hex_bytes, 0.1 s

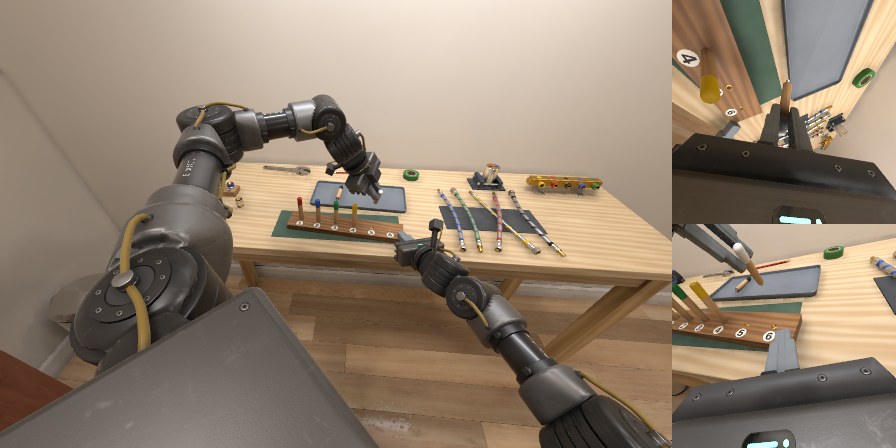R 187 502 537, -20 33 92, 98 0 21, 0. L 120 429 644, 49 84 24, 42 -47 77, 13. Camera 536, 0 65 76, 100 0 0

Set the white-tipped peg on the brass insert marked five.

800800800800800800FFF7EE7BC7E08507AB73EECA
